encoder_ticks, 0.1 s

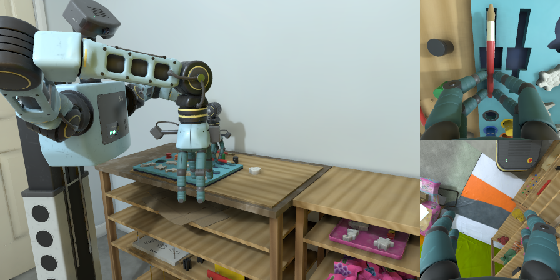R joints -27 122 30 113 117 -78 -54, 412 -293 213, 0 0 -100, 0 100 0, 112, tips 19 -66 131, 19 66 131, -19 66 131, -19 -66 131. L joints 27 100 -47 110 -89 69 -106, 350 478 48, 0 0 -100, -50 -86 0, 8, tips 18 12 130, 19 -12 130, -19 -12 130, -19 12 130. Torso joints 660. Base. Camera 536 -926 452, -14 97 -22, 99 13 -4
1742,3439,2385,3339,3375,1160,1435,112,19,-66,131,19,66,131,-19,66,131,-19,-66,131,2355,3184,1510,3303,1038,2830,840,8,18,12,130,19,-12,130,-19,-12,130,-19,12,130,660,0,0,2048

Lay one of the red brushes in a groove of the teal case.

1742,3439,2386,3339,3375,1160,1435,112,19,-66,131,19,66,131,-19,66,131,-19,-66,131,2353,3180,1509,3300,1034,2827,841,0,18,8,129,19,-4,127,-19,-6,128,-19,6,128,660,0,0,2048
